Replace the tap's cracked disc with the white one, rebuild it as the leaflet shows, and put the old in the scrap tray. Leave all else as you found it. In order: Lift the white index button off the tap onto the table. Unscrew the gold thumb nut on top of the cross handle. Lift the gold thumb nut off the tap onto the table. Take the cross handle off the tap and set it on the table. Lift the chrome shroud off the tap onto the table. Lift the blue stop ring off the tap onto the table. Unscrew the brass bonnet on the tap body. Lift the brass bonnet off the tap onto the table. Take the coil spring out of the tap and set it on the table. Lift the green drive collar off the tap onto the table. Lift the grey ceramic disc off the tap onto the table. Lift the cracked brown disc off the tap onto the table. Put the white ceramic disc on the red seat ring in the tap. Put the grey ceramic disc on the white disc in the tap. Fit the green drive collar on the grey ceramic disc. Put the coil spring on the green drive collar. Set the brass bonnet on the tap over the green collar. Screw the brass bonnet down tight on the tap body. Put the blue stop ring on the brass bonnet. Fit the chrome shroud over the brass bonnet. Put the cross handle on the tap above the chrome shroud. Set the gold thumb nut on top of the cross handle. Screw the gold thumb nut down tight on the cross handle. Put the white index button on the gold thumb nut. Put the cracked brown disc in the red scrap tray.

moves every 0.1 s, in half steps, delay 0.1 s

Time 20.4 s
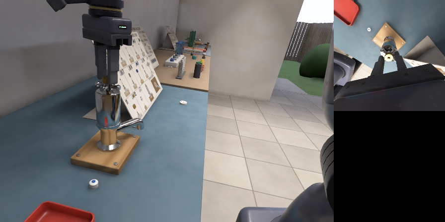C525 R471534360500600500434500575032e540453319

R501498498500608500500
R501500498500608500500
R501500498502608501500
R500498500502610501500
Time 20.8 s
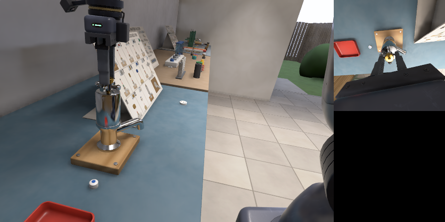C525 R471534360500600500521500598032e540453318

R502498501500606500500
R502500501500606500500
R501500498500610500500
R501498498500608500500
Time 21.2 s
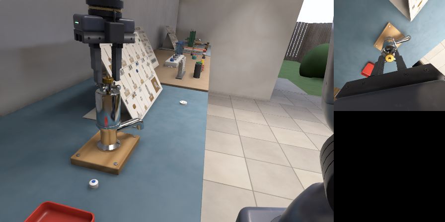C525 R471534360500600500580500561032e540453319

R502498501502608501500
R502500501502606501500
R501500498499606502500
R501500498499606502500
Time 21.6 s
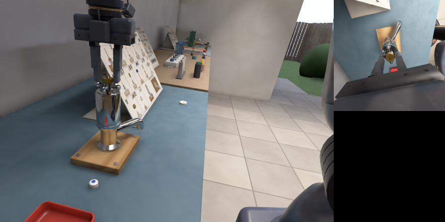C525 R471534360500600500597500474032e540453319

R502498501500610500500
R500498500500608500500
R500500500502606501500
R501500498503608500500
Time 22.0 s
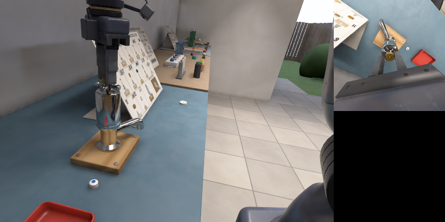C525 R471534360500600500556500417032e540453319

R503498500500610500500
R503498500500602500500
R500500500500562500500
R500500500500522500500
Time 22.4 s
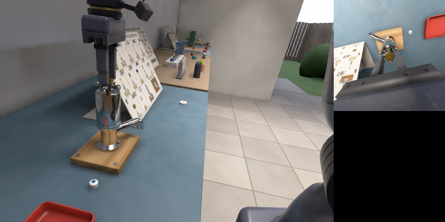C525 R471533360500600500484500401032e540453319

hold
R501498498500500500468
R501498498
hold
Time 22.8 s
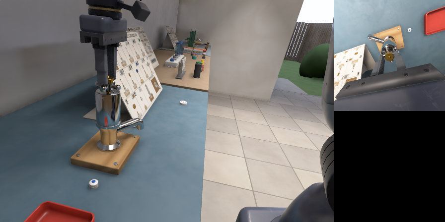C525 R471534360500600500480500402024e540453319

hold
R502500501500492500500
R502500501500454500500
R502500501500414500500
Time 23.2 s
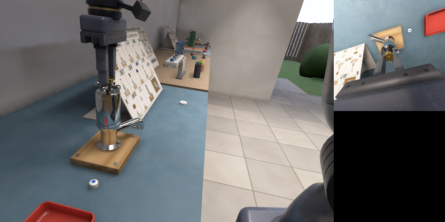C525 R471534360500600500487500401023e540453319

R502500501500396500500
R502500501500390500500
R502500501500392500500
R500500503500390500500
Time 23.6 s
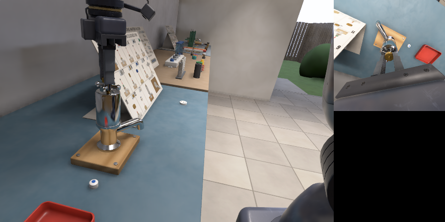C525 R471533360500600500567500426023e540453318

R500498503500390500500
R500498503500392500500
R499500504498390499500
R499500504500392500500
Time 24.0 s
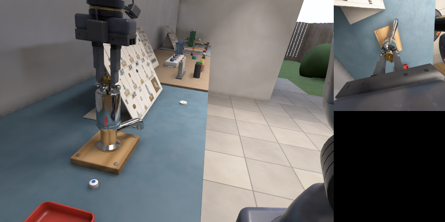C525 R471533360500600500600500498023e540453318

R499500504500390500500
R498500503500388500500
R496498505502390501500
R496498505502392501500
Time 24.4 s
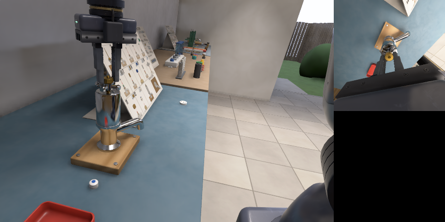C525 R472533360500600500570500572023e540453318

R496500505502390501500
R495500503499392502500
R496500502499390502500
R496500502500390503500
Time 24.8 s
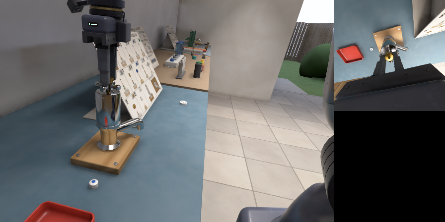C525 R472533360501600500495500600023e540453319

R494500501500392503500
R494500501499392502500
R494500501499390502500
R496500499499392502500
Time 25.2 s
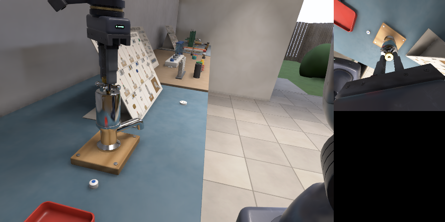C525 R472533360500600500424500565023e540453319

R496500499500390500500
R496500499500392500500
R497500498499392502500
R498500499499390502500
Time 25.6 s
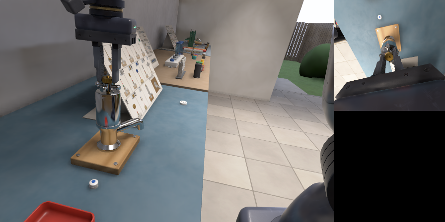C525 R471533361500600501400500500023e540453319

R498500499498388499500
R498500499498398499500
R498500499500438500500
hold
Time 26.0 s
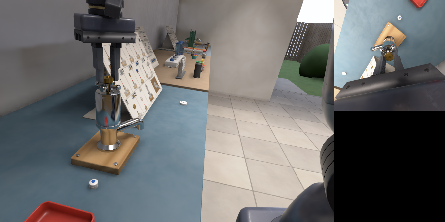C525 R471533360500600500430500429023e540453319

hold
R500500500500500500500
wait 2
R500500500500500500510
R500500500499500502509
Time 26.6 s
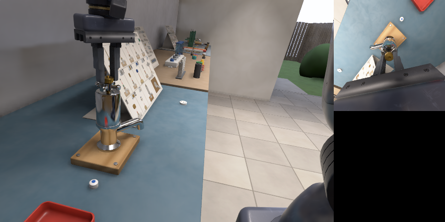C525 R471533360500600500431500428025e540453319

hold
R501498498
R501498498500508500500
R501498498500546500500
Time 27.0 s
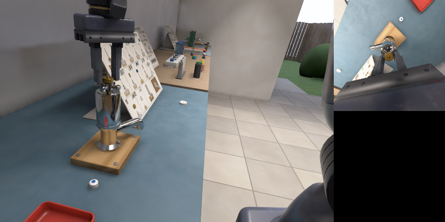C525 R471533360500600500429500429032e540453319

R502500501500586500500
R502500501500604500500
R503500500501608498500
R501498498501608498500
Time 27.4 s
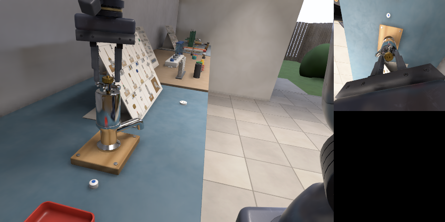C525 R471533360500600500401500483032e540453319

R500498500502608501500
R500500500502610501500
R501500498500610500500
R501500498500608500500
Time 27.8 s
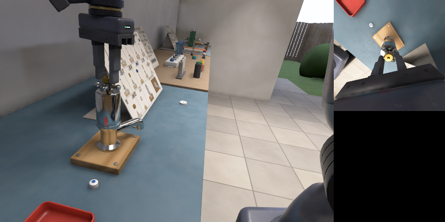C525 R471533360500600501420500561032e540453318

R502498501500608500500
R502498501500608500500
R500500500500608500500
R501500498500608500500
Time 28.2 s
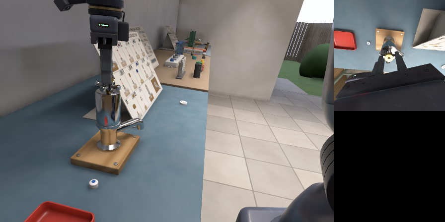C525 R471533360500600500490500599032e540453319

R501498498502608501500
R503498500502606501500
R502500501500608500500
R500500500500608500500
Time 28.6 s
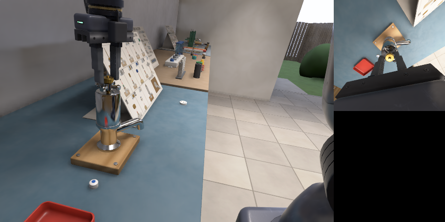C525 R471533360500600500573500568032e540453319

R500500500500608500500
R501498498502606501500
R503498500502610501500
R503498500502608501500
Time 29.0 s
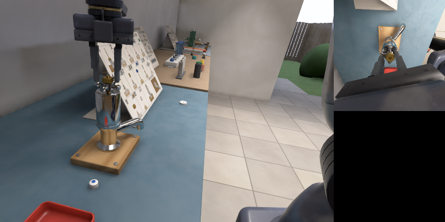C525 R471533360500600501600500494032e540453318

R500500500499608502500
R500500500499608502500
R502500501500608500500
R503498500500608500500
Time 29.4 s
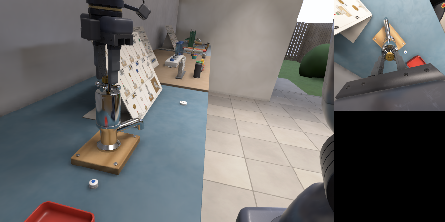C525 R471533360500600500564500423032e540453319

R501498498500608500500
R501500498502608501500
R500500500502602501500
R500498500500562500500
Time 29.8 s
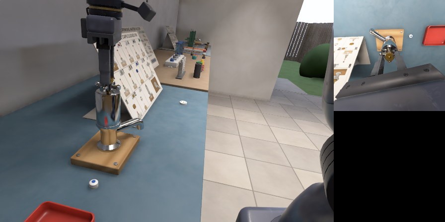C525 R471533360499600500490500400032e541453318

hold
hold
R503500500500500500468
hold
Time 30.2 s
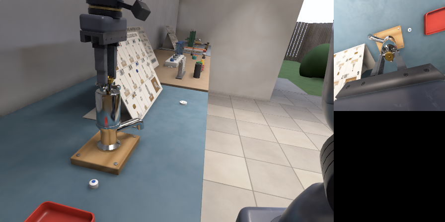C525 R471533360500600500480500402029e540453319

hold
hold
R500498500500492500500
R500498500500454500500
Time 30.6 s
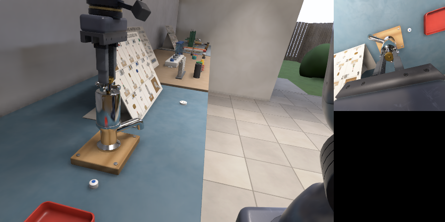C525 R471533360500600500481500402023e540453319

R500498500500414500500
R502498501500396500500
R502498501500394500500
R500498503500390500500
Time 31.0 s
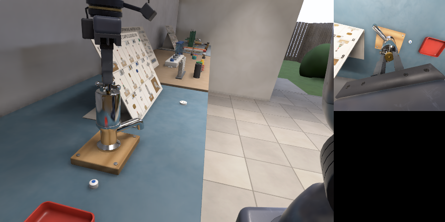C525 R471533360500600500551500414023e540453318

R500498503500390500500
R500498503500394500500
R500498503500394500500
R499498504500392500500
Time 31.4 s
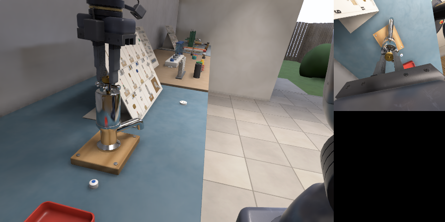C525 R471533360500600500598500479023e541453318

R499498504500392500500
R498498503500392500500
R498498503500390500500
R498498503500392500500
